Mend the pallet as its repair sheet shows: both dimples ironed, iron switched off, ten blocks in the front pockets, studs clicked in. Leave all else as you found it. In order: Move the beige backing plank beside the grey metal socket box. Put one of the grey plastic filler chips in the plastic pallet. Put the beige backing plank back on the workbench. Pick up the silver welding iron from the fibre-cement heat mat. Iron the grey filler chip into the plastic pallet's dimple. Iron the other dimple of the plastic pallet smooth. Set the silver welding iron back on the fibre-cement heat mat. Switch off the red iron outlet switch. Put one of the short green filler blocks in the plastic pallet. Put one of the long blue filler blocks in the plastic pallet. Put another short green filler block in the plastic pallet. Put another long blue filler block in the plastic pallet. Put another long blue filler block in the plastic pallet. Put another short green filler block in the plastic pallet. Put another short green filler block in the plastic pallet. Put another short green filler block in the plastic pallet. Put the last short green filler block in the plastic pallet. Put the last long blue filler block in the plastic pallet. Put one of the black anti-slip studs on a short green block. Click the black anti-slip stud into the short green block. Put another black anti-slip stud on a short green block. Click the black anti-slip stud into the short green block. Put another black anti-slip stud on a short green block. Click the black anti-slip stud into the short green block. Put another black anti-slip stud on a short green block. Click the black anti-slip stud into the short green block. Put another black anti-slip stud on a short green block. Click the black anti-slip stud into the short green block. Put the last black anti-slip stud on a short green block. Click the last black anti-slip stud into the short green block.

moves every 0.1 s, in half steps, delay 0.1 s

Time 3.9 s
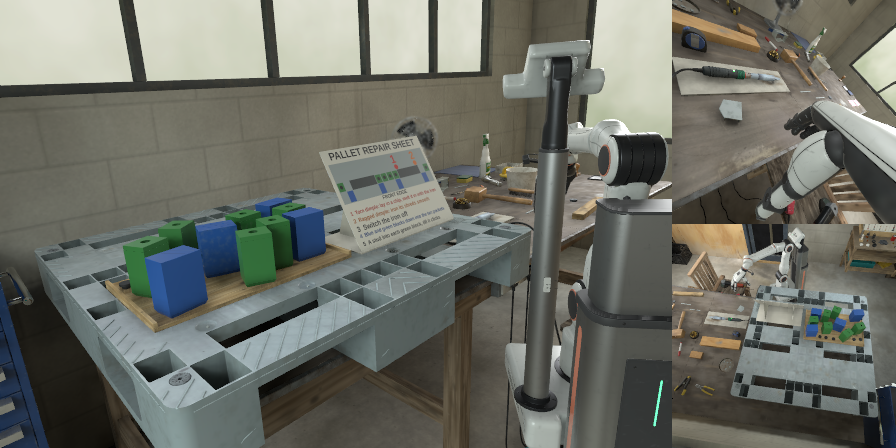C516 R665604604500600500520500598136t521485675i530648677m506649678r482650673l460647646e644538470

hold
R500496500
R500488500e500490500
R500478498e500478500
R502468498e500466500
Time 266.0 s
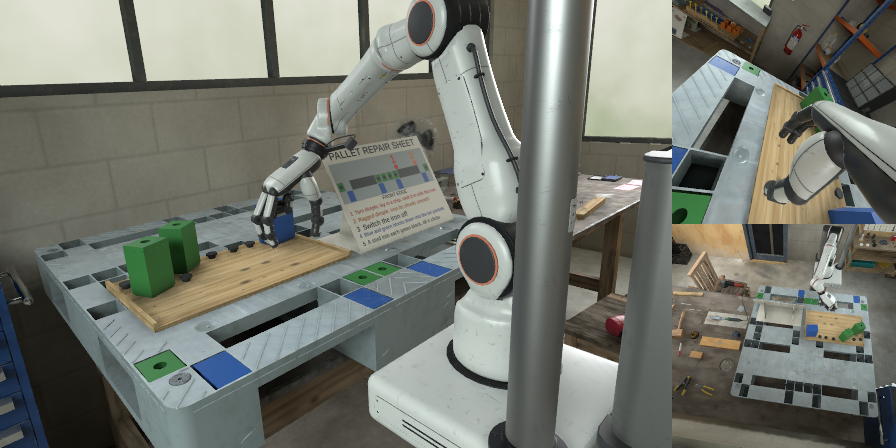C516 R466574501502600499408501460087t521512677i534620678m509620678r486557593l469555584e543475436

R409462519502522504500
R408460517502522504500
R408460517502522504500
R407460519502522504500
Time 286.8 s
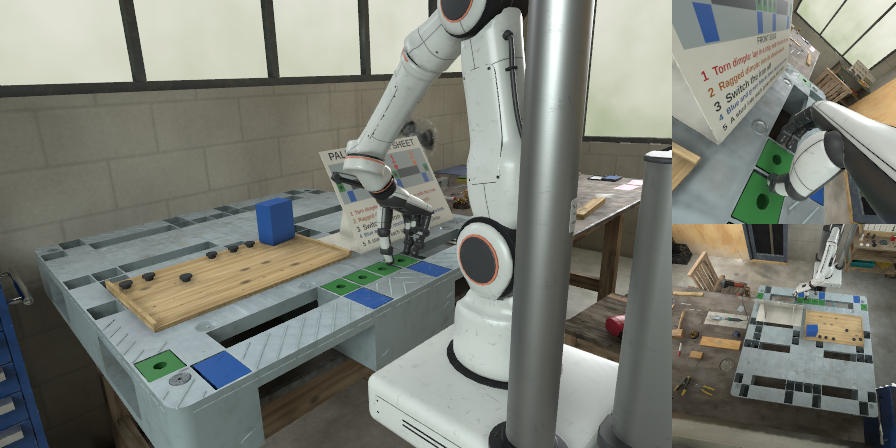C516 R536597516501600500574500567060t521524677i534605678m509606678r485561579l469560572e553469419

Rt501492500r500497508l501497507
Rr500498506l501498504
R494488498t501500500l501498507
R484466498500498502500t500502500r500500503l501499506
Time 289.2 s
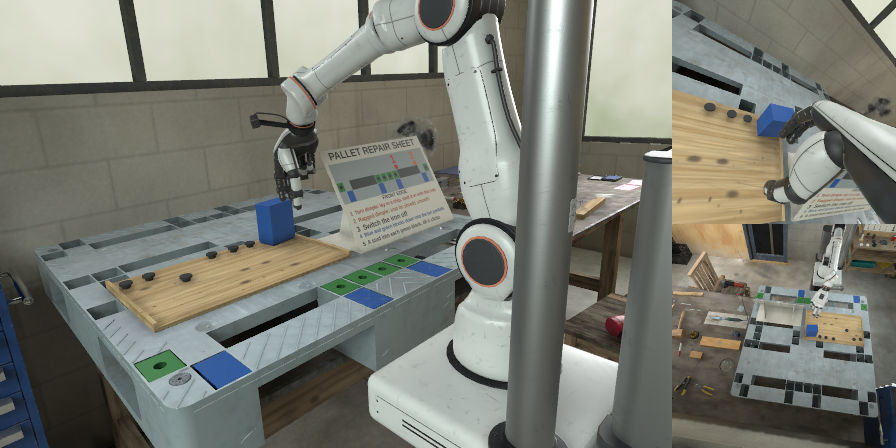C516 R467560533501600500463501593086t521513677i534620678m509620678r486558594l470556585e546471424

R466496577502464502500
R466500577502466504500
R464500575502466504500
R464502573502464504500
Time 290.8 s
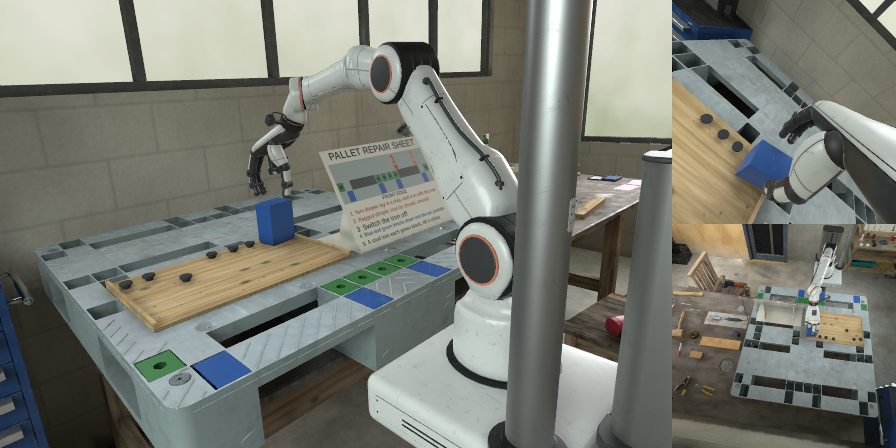C516 R451564564500600500422500563086t521513677i534620678m509620678r486558594l470556585e531491458

R498532500
R500532500t500503500i500497500m500497500
R502522500t500508500i500492500m500491500
R502516498t500512500i500488500m500488500
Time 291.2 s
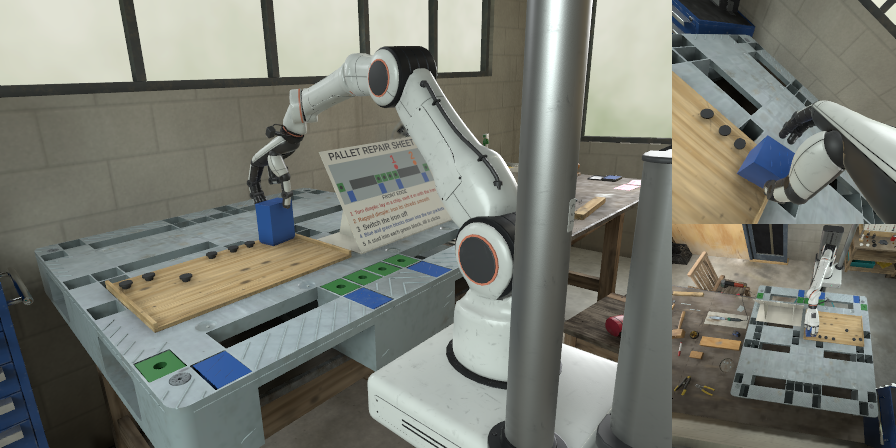C516 R451570564501600500422501562083t521514677i534618678m509618678r486558594l470556585e531492459

Rt500511500i500488500m500488500
Rt500510500i500488500m500489500
Rt500497500i500494500m500495500
Rt500499500i500499500m500499500
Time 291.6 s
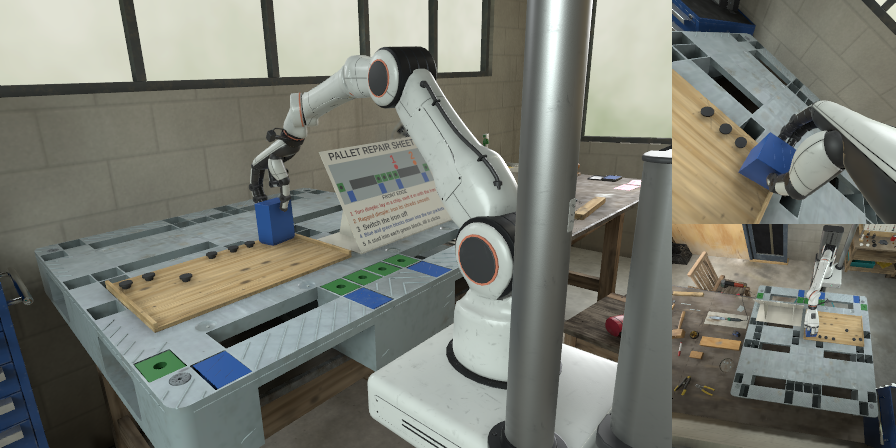C516 R451571564500600500422500563058t521524677i534603678m509603678r486558594l470556585e530492459

Rt501513498i499496499m500496498r500500498l500500498
Rt502527495i499489497m500489496r500500496l501500496
Rt503534492i498484496m500484495r500500496
R502496498t502531493r500500496l501501496
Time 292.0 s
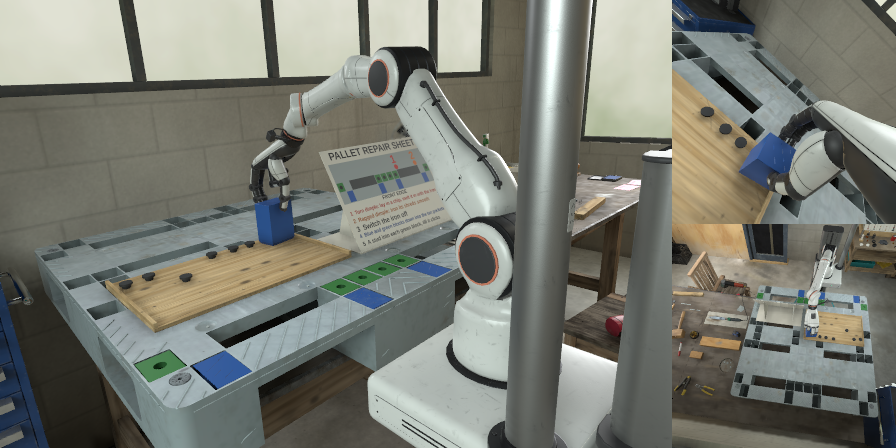C516 R451572564500600500422500563054t522527676i534602678m509602678r486557590l470556581e530492459

Rt502532493i498482496m499483495r500500496l501501496
Rt502531493r500501496
R502496498t502530494i499484497m499484496r500501496l500501497
Rt502528494i499485497m500486496r500501496l500501497
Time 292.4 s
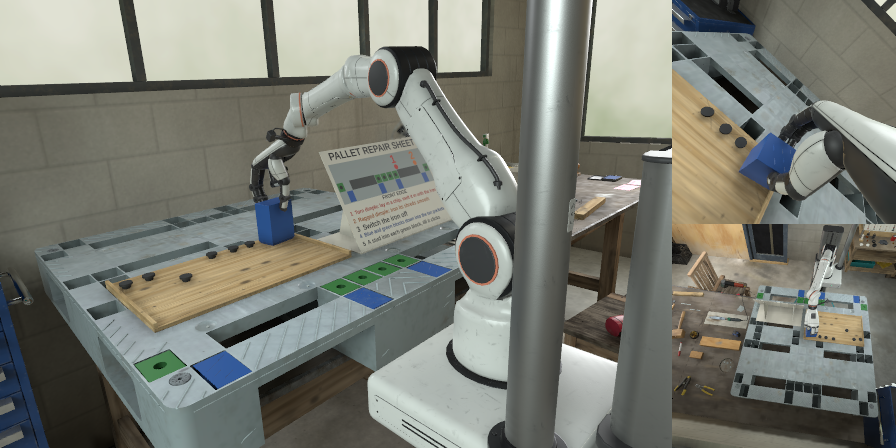C516 R451571564500600500422500563054t521527677i534602678m509602677r486558586l470557577e531492459

R502486498t501527494i499486497m500487496r500501496l500501497
R502468498t501525495i498487497r500501497l500501497
R508448488500502502500t501524496i498488498m499488497r499501497
R519438471500506500500t502523496r499502498l500501498
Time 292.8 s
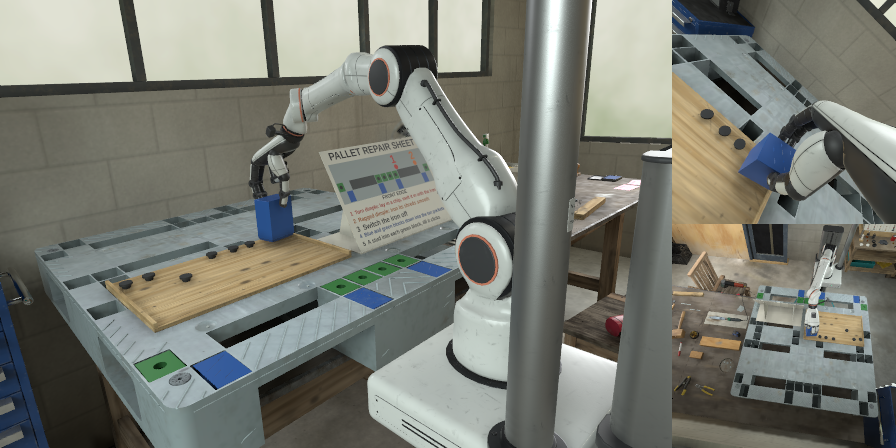C516 R451567564500600500422500563054t521526677i534602678m509602678r486559581l469558573e531492458

R532448447500514500500t501522496m499489497
R544472425500520500500i499489498r500502499
R553494410500522498500t501521497m500490497
R557500404500524498500t501520497
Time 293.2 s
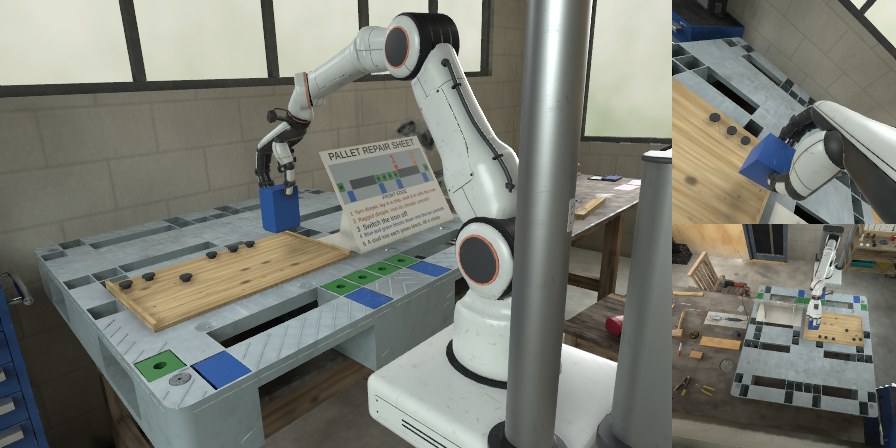C516 R458559552499600501430499571055t521526677i534602678m509602678r486561579l469559572e537481446

R557500402498526498500i499490498
R557500404498524498500
R557500404498524498500t501520497
R559500402498524496500t501519497
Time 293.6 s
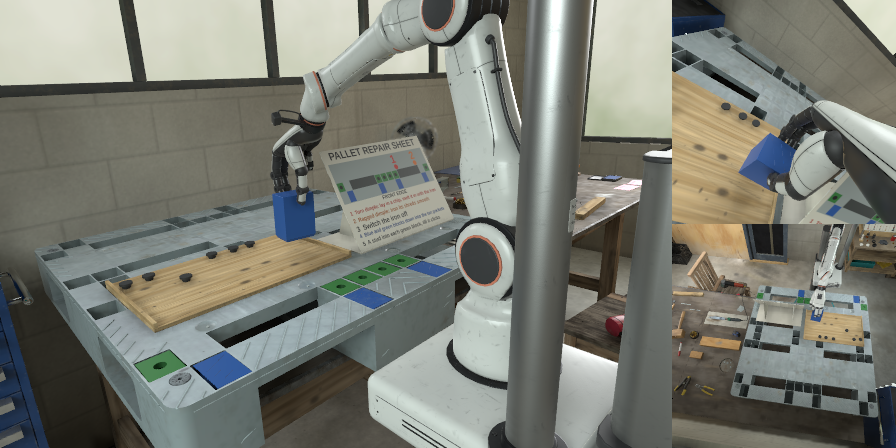C516 R471560531499600501445498583055t521526677i534602678m509602678r486561579l469559572e548471425

R559500406496526496500
R563500412496526496500
R574500422498528496500
R590500435498532498500
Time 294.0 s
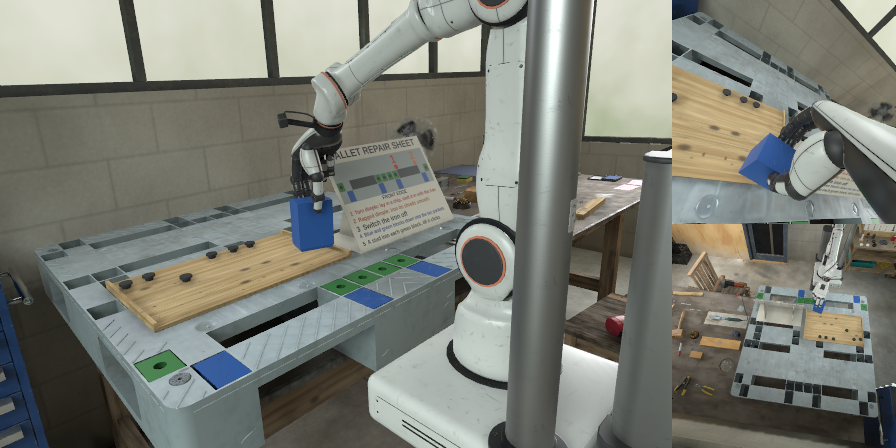C516 R484560512499600501462498593055t521526677i534602678m509602678r486561579l469559572e561468405

R601502461496532498500
R608502489496532496500
R608502515496532496500
R605502533498528496500
